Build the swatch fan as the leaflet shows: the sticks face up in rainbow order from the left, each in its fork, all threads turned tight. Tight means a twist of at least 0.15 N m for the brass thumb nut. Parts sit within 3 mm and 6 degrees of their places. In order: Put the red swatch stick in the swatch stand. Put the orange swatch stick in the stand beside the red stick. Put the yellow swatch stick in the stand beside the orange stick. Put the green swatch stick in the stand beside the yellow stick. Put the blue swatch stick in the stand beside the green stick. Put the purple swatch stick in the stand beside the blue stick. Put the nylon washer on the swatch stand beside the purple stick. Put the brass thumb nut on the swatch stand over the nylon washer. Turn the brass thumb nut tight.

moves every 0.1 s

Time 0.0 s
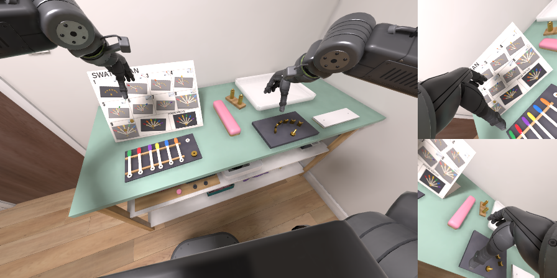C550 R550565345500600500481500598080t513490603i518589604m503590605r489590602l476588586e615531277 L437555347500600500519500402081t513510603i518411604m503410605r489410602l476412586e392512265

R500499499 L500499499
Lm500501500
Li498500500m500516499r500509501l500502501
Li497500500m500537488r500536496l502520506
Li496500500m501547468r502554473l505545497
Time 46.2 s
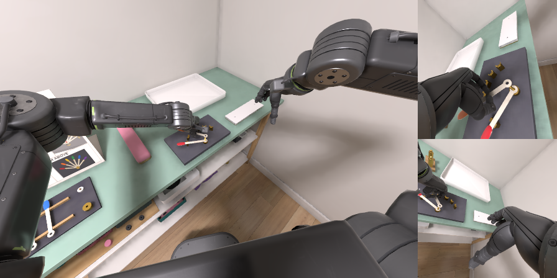C550 R539565331500600500481500598080t513490603i518589604m503590605r489590602l476588586e613528278 L483612350499600500480500402001t515471591i515453592m506463553r492466548l482466544e414544294

hold
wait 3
L498499499
hold
hold
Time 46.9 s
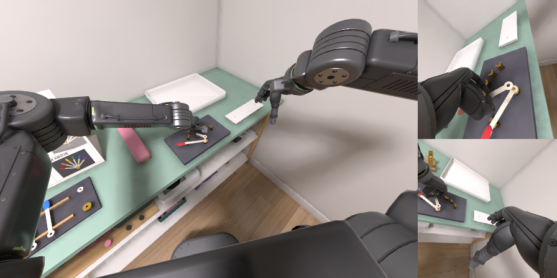C550 R539565331500600500481500598080t513490603i518589604m503590605r489590602l476588586e613528278 L483612350499600500480500402001t514471590i515453592m506463552r492465547l482465543e413544294

hold
L499500498500496500500
L499502498500492500500e507499503
L500505498
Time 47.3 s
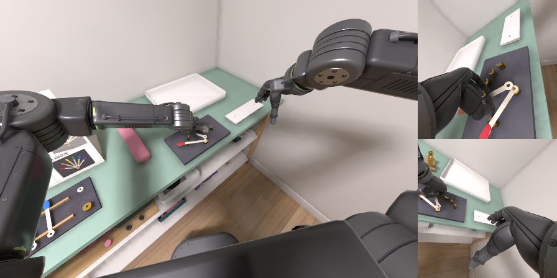C550 R539565331500600500481500598080t513490603i518589604m503590605r489590602l476588586e613528278 L483613349499600500485500401001t514471590i515453592m506463552r492465547l482465543e414545294

L500508498
L500510498
L499511499
L499511499
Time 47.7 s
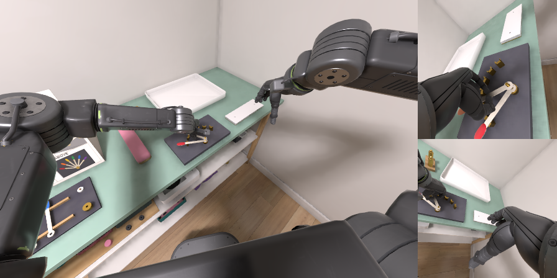C550 R539565331500600500481500598080t513490603i518589604m503590605r489590602l476588586e613528278 L483616349499600500487500401001t514471590i515453592m506463552r492465547l482465543e415546295

L499511499
L499511498
L499510499
L499507499
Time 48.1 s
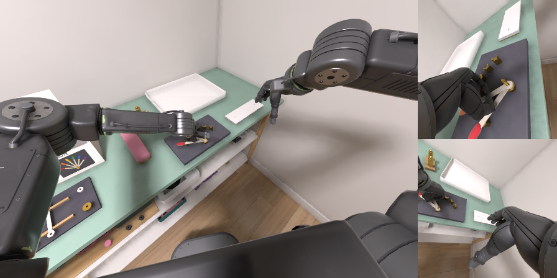C550 R539565331500600500481500598080t513490603i518589604m503590605r489590602l476588586e613528278 L483619349499600500487500401001t514471590i515453592m506463552r492465547l482465543e415549295

Lt501495498r500499499
hold
hold
Lt501496498i501504498
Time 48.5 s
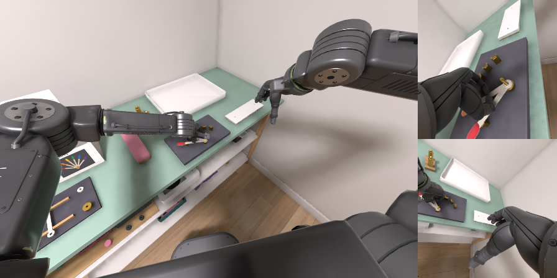C550 R539565331500600500481500598080t513490603i518589604m503590605r489590602l476588586e613528278 L483620349499600500487500401001t514471591i515453592m506463552r492464547l482465543e416549295

Lt500499499i500501499
Lt500501500i500499500
Lt500502500i500498500
Lt500503500i500497500
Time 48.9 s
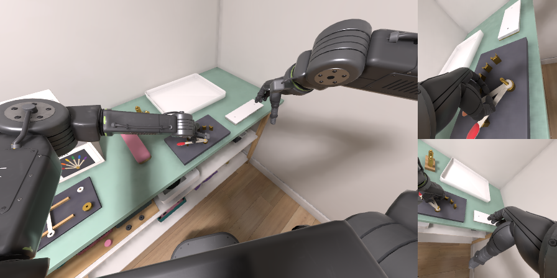C550 R539565331500600500481500598080t513490603i518589604m503590605r489590602l476588586e613528278 L483620349499600500487500401002t514472590i515452592m506463552r492464547l482465543e416549295

Lt500503500i499495500m500501503r500501503l500500501
Lm500500505l500502505
Lm499500506r500502506l500501504
Lt501500500m499500505r500501503l501502503
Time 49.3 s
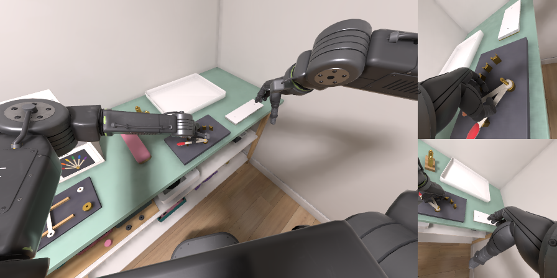C550 R539565331500600500481500598080t513490603i518589604m503590605r489590602l476588586e613528278 L483620349499600500487500401007t514474590i515447592m505463558r492466551l482466547e416549295

L499497499m500500505l501501502
L499493499m500500502r500500502l501501502
L498482498m500500502
L495473495
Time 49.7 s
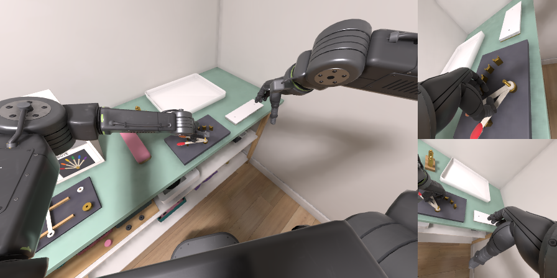C550 R539565331500600500481500598080t513490603i518589604m503590605r489590602l476588586e613528278 L483618349499600500487500401007t515474590i515447592m505463561r492466553l482468549e415548295

L484466487500502500500r500500502l500500501e481476489
L472465478500504500500m500500501e467473480
L461468470500506500500
L454472465499508500500
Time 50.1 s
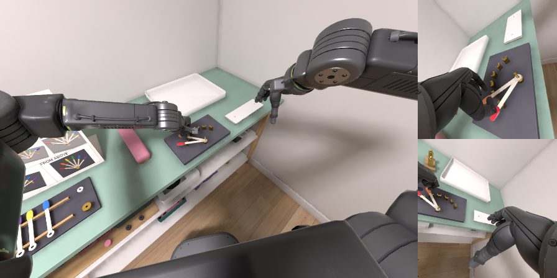C550 R539565331500600500481500598080t513490603i518589604m503590605r489590602l476588586e613528278 L473606342499600501483501402006t515474590i515447592m505464562r492466555l482468549e405540290

L450480462499508500500
L448487460499509500500e447493451
L447494459499509500500e451498447
L447498459499509500500e452502441
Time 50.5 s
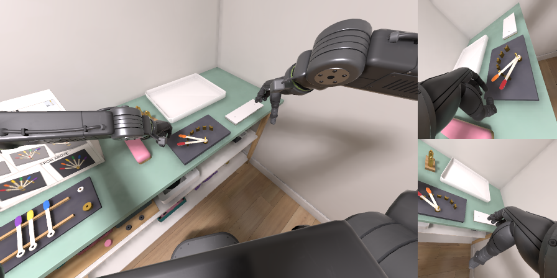C550 R539565331500600500481500598080t513490603i518589604m503590605r489590602l476588586e614528278 L456602330500600501473501404006t515474590i515447592m505464562r492466555l482468550e388537274

L446500459499509500500e458506437
L446500459499509500500e461509431
L447500458499509500500
L447500459499509500500
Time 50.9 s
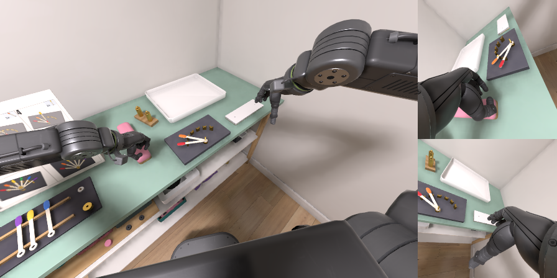C550 R539565332500600500481500598080t513490603i518589604m503590605r489590602l476588586e614528278 L438602316500600501463501407006t515474590i515447592m505464562r492466555l482468550e374540251

L447501459499509500500
L447501459499509500500
L447500459499509500500
L448500459499509500500
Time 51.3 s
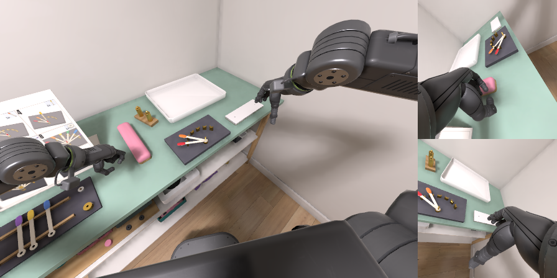C550 R539565332500600500481500598080t513490603i518589604m503590605r489590602l476588586e614528279 L420602303500600500453500411006t515474590i515447592m505464562r492466555l482468550e368549223

L447500459499509500500e511536431
L447500459499509500500e516535438
L448500459499509500500e519533445
L448500459500509500500
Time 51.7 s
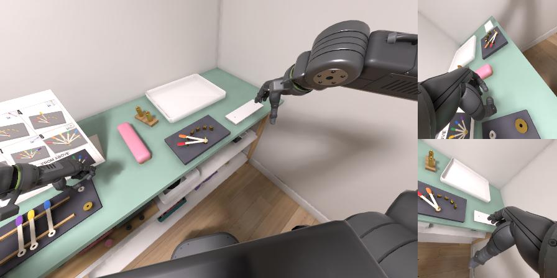C550 R539565332500600500481500598080t513490603i518589604m503590605r489590602l476588586e614528279 L405602291500600500446500416006t515474590i515447592m505464562r492466555l482468550e373562201

L447501459500509500500
L447502459499509500500e517508466
L448508460499509501500e512492474
L450515461499508501500e509482478
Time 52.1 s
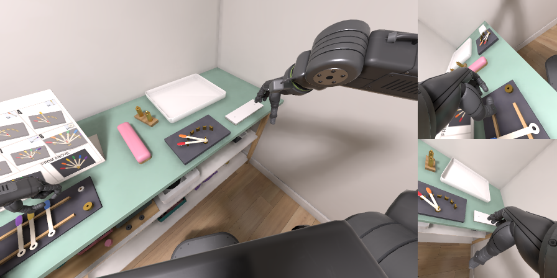C550 R539565332500600500481500598080t513490603i518589604m503590605r489590602l476588586e614528279 L385603276501600501436501423006t515474590i515447592m505464562r492466555l482468550e379566188

L452524464499508501500e505479485
L456530466499507501500e503484491
L462533471499506501500
L469533476499505501500
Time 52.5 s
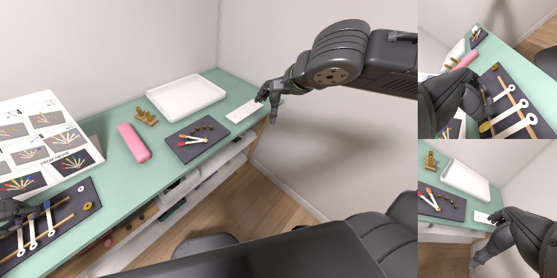C550 R539565332500600500481500598080t513490603i518589604m503590605r489590602l476588586e614528279 L370613266501600500430501428006t515474590i515447592m505464562r492466555l482468550e381560184

L480530483
L489526490
L496517495
hold
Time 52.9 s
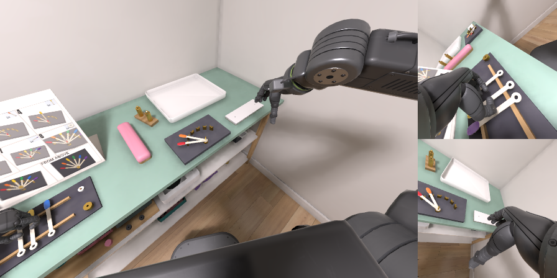C550 R539565332500600500481500598080t513490603i518589604m503590605r489590602l476588586e614528279 L366621262500600500429500430006t515474590i515447592m505464562r492466555l482468550e381561185

hold
hold
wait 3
L502499500
hold
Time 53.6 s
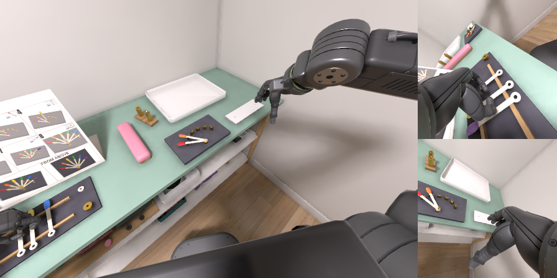C550 R539565332500600500481500598080t513490603i518589604m503590605r489590602l476588586e614528279 L366622262500600499429500430006t515474590i515447592m505464562r492466555l482468550e381560185

hold
hold
hold
L501504499
L501507499501500500500
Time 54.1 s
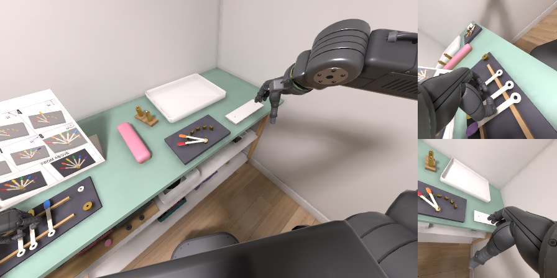C550 R539565332500600500481500598080t513490603i518589604m503590605r489590602l476588586e614528279 L367622262500600499429500430006t515474590i515447592m505464562r492466555l482468550e381560185

L501509499
L501508499
hold
hold
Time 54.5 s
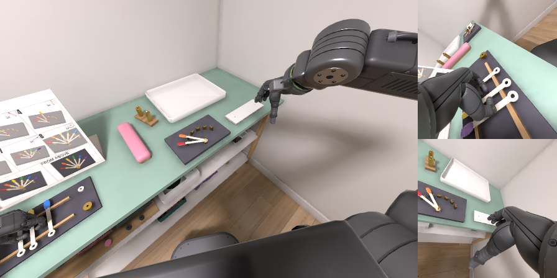C550 R539565332500600500481500598080t513490603i518589604m503590605r489590602l476588586e614528279 L367625262500600500429500430006t515474590i515447592m505464562r492466555l482468550e380561185

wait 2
Lt500496500i501505500
hold
Lt500496500i501506500
Lt500497500i501506500
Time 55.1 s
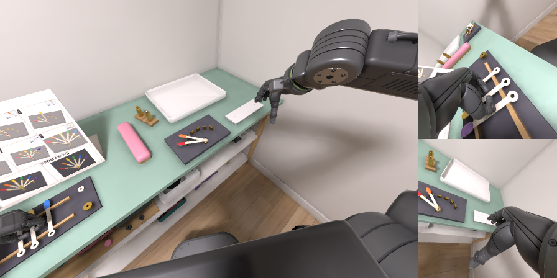C550 R539565332500600500481500598080t513490603i518589604m503590605r489590602l476588586e614528279 L367625262500600500429500430001t515471590i516451592m505464562r492466555l482468550e380561185

Lt500503500i500503500
Lt500500499i500502498
Lt500497498i500503497m500500498r500500498l500499499
Lt500496498m500500497l501500498
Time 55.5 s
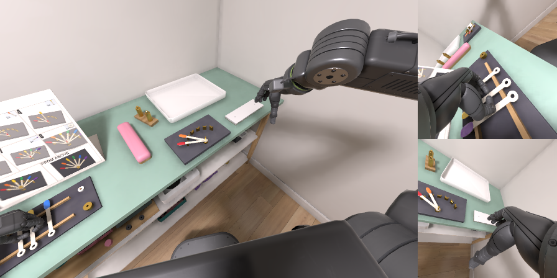C550 R539565332500600500481500598080t513490603i518589604m503590605r489590602l476588586e614528279 L367625262500600500429500430001t515472590i516453591m505463561r492466554l482467549e380561185

Lt501494498i501504498r500500497
Li501505498m500500497l501500498
Lm500500497r500500498l500500498
Lr500500498l500500498
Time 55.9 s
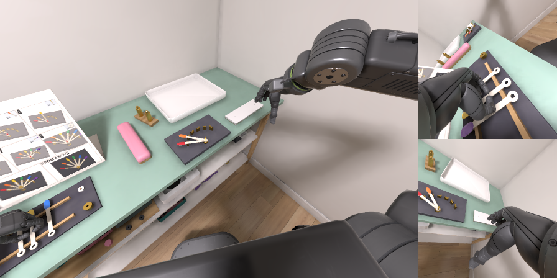C550 R539565332500600500481500598080t513490603i518589604m503590605r489590602l476588586e614528279 L367625262500600500429500430001t515472591i516453592m505463557r492466552l483467546e380561185

Lm500500497r500500498l500500498
hold
L500499500m500500498r499500498l500499498
L500492500m500500498
L501484500
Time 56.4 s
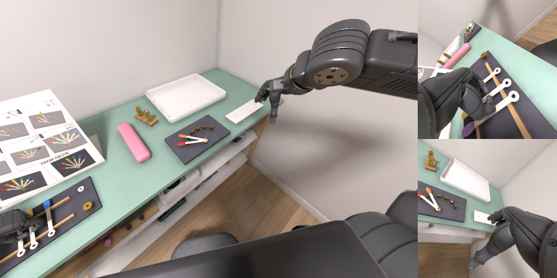C550 R539565332500600500481500598080t513490603i518589604m503590605r489590602l476588586e614528279 L367624262500600500429500430001t515472591i516453592m505463554r492466549l482467544e380561185

L508473504m500499498r500499499l500499499
L516466510e501498498
L526461519500499500500e499498501
L535460526e496498506
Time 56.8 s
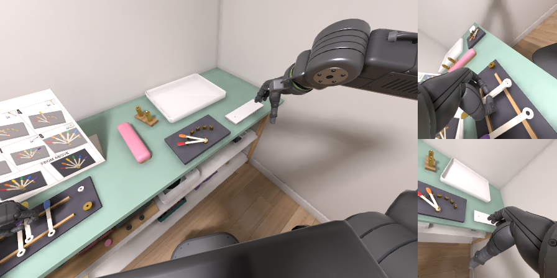C550 R539565332500600500481500598080t513490603i518589604m503590605r489590602l476588586e614528279 L372612267500600500429500429001t515472591i516453592m505462553r492466548l482466543e381560184

L542462532500498499500r500499499l500499499
L546467535500498499500
L550478537500498499500
L553488539501498500500
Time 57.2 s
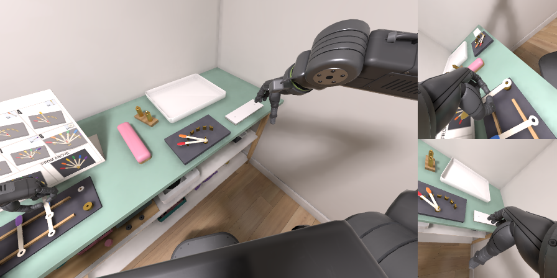C550 R539565332500600500482500598080t513490603i518589604m503590605r489590602l476588586e614528279 L388602279500600499431499428001t515472591i516453592m505462553r492465547l482465542e377558189

L555496541501498500500
L555499541501498499500
L556499541501498499500
L556500541501497499500
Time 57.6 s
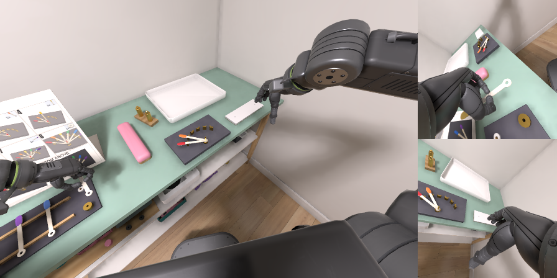C550 R539565332500600500482500598080t513490603i518589604m503590605r489590602l476588586e614528279 L406602293500600499433499426001t515472591i516453592m505462553r492465547l482465542e371554204

L556499541
L555500541501498500500
L555500541501498500500e499490570
L555500542501497500500e504489573
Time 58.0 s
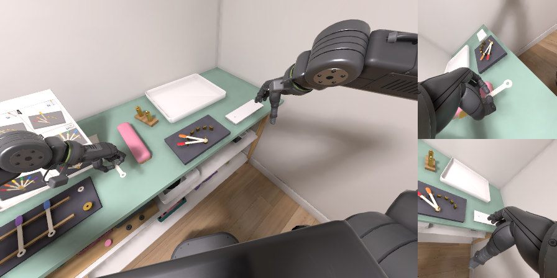C550 R539565332500600500482500598080t513490603i518589604m503590605r489590602l476588586e614528279 L425602307499600499435499424001t515471591i516453592m505462553r492465547l482465542e368551225

L556500542e509488573
L555500541501497499500e518489575
L555500541
L555499542501497500500
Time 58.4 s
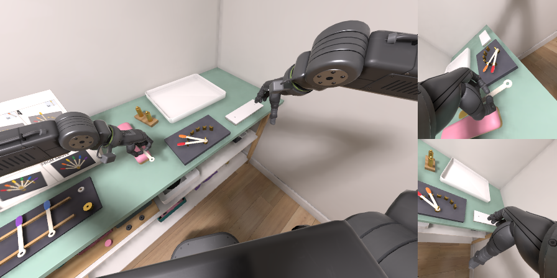C550 R539566332500600500482500598080t513490603i518589604m503590605r489590602l476588586e614528278 L443602321500600499437499422001t515472591i516453592m505462553r492465547l482465542e373547250

L555500542
L555500542501497500500t500494497r500499500
L555501542e541498557
L554502541501497500500e545498553
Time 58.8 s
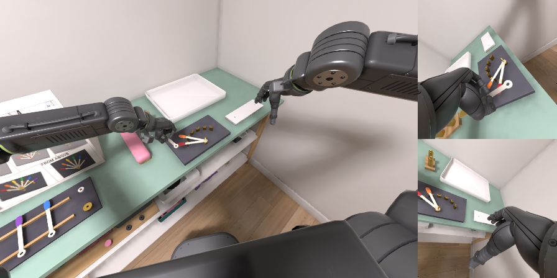C550 R539565331500600500482500598080t513490603i518589604m503590605r489590602l476588586e614528278 L462602336500600499439499421001t515471591i516453592m505462553r492464547l482465542e385546272

L553508540e550502550
L550514539501498500500e549507543
L545519535502498500500
L539520530
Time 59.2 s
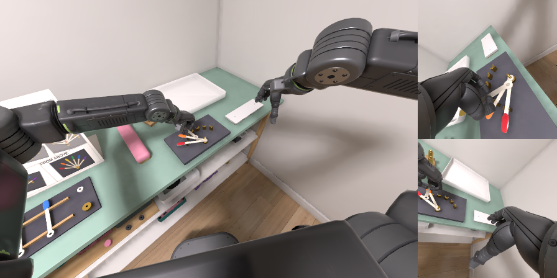C550 R539565331500600500482500598080t513490603i518589604m503590605r489590602l476588586e613528278 L478606348500600499441499419001t514471591i516453592m505462553r492464547l482465542e401547287

L529519523502498500500
L520518515
L510512508
L503507503
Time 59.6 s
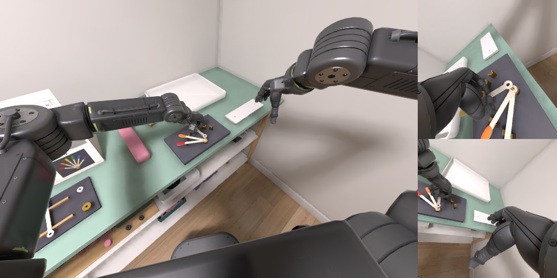C550 R539565331500600500482500598080t513490603i518589604m503590605r489590602l476588586e613528278 L486611354500600500442500419001t514471591i516453592m505462553r492464547l482465542e411551293

hold
hold
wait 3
L498499499
hold
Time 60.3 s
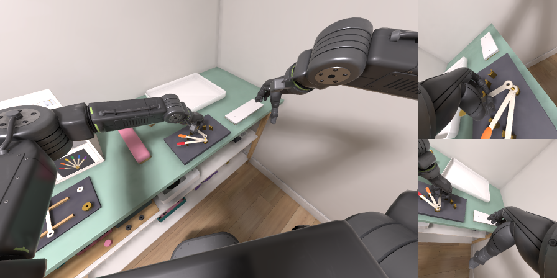C550 R539565331500600500481500598080t513490603i518589604m503590605r489590602l476588586e613528278 L485612354500600500442500418001t514471591i516453592m505462553r492464547l482465542e411551293

L498499499
hold
hold
L499501499500497500500
L499504499500495500500
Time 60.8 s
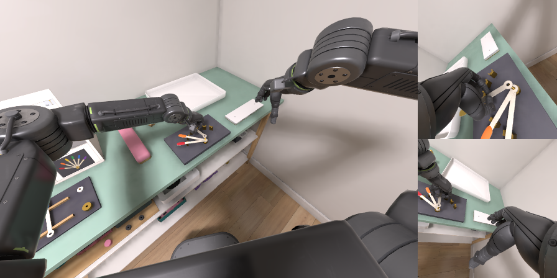C550 R539565331500600500481500598080t513490603i518589604m503590605r489590602l476588586e613528278 L485612354500600500443500418001t514471591i516453592m505462553r492464547l482465542e411551293

L499507498500495500500
L499510498
L499512498
L499513499
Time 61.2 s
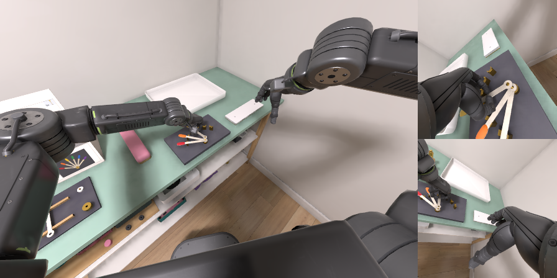C550 R539565331500600500481500598080t513490603i518589604m503590605r489590602l476588586e613528278 L485615354500600500446500416001t514471591i516453592m505462553r492464547l482465542e411553293

L499512499
L499512499
hold
L499504499
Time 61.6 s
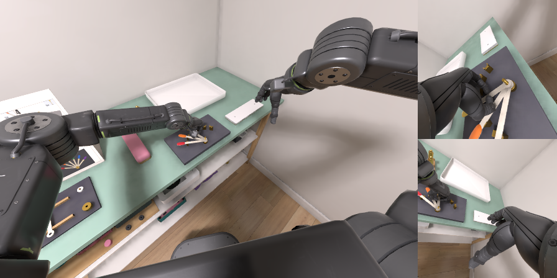C550 R539565331500600500481500598080t513490603i518589604m503590605r489590602l476588586e613528278 L485619354500600500446500416001t514471591i516453592m505462553r492464547l482465542e411556294

hold
hold
Lt501495497i500503498
Lt500498499i500501499
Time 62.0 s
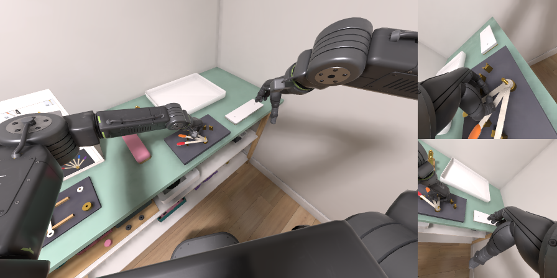C550 R539565331500600500481500598080t513490603i518589604m503590605r489590602l476588586e613528278 L485620354500600500446500416001t514471591i516453592m505462553r492464547l482465542e412556294

Lt500501500i500499500
Lt500502500i500499500
Lt500503500i500498500
Lt500504500i499494500m500501503r500500501l500501501
